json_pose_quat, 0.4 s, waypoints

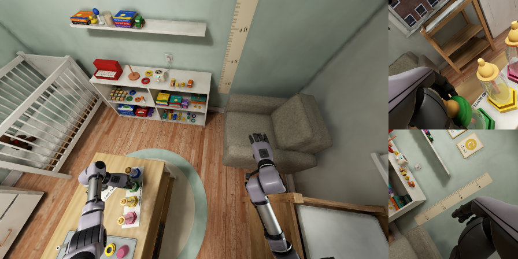R 408 -369 1163, 42 -38 -82, 89 2 45, 96, tips 15 -12 123, 26 105 124, 5 106 125, -16 106 122, -40 102 103. L 394 390 919, 2 0 -100, 33 95 0, 50, tips 15 -14 125, 23 -79 126, 5 -79 126, -11 -41 63, -27 -38 57. Base. Camera 224 -13 1800, 48 -9 -87, -19 -98 0
{"right": {"position": [0.408, -0.369, 1.163], "rotation": [0.298, 0.700, 0.648, 0.026], "gripper": 0.096, "thumb": [0.015, -0.012, 0.123], "index": [0.026, 0.105, 0.124], "middle": [0.005, 0.106, 0.125], "ring": [-0.016, 0.106, 0.122], "little": [-0.040, 0.102, 0.103]}, "left": {"position": [0.394, 0.390, 0.919], "rotation": [0.009, 0.165, 0.986, 0.000], "gripper": 0.050, "thumb": [0.015, -0.014, 0.125], "index": [0.023, -0.079, 0.126], "middle": [0.005, -0.079, 0.126], "ring": [-0.011, -0.041, 0.063], "little": [-0.027, -0.038, 0.057]}, "base": [0.000, 0.000, 0.000]}

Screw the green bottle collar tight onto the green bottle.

{"right": {"rotation": [0.297, 0.700, 0.649, 0.026]}, "left": {"position": [0.394, 0.389, 0.920], "rotation": [0.004, 0.285, 0.959, 0.000], "gripper": 0.047, "thumb": [0.016, -0.016, 0.125], "index": [0.023, -0.078, 0.126], "middle": [0.005, -0.077, 0.126]}}
